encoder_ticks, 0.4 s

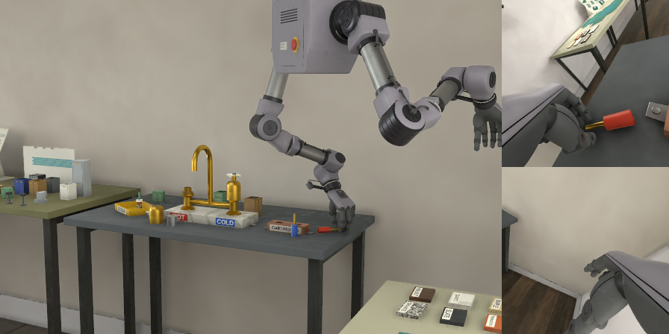R joints -8 38 133 45 -79 -4, 409 -305 358, 0 0 -100, 85 53 0, 96, tips 15 -12 123, 26 105 124, 5 106 125, -16 106 122, -40 102 103. L joints -23 2 92 41 -68 -95, 200 176 16, 0 0 -100, -17 98 0, 18, tips 15 -30 125, 22 -64 125, 5 -63 125, -11 -40 66, -27 -37 59. Torso joints 713. Base. Camera -906 -1809 561, 36 92 -14, 93 -36 0
1961,2478,3560,2562,1153,1999,96,15,-12,123,26,105,124,5,106,125,-16,106,122,-40,102,103,1785,2067,3098,2518,1279,967,18,15,-30,125,22,-64,125,5,-63,125,-11,-40,66,-27,-37,59,713,0,0,2048

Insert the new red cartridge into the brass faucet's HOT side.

1961,2479,3560,2562,1153,1999,96,15,-12,123,26,105,124,5,106,125,-16,106,122,-40,102,103,1783,2066,3100,2518,1280,966,18,15,-30,125,22,-64,125,5,-63,126,-11,-40,66,-27,-37,59,713,0,0,2048
